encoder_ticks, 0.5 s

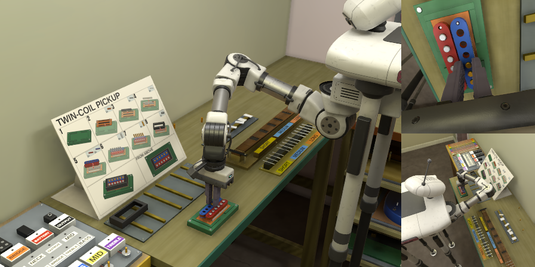R joints -1 107 -95 117 -76 78 26, 458 374 53, -1 0 -100, 100 0 -1, 13. Torso joints 662. Base. Camera -175 1440 910, 48 -75 -45, -83 -55 3
2036,3267,963,3381,1179,2931,2341,13,662,0,0,2048

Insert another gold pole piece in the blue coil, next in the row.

2187,3286,1018,3428,1210,2956,2245,21,662,0,0,2048
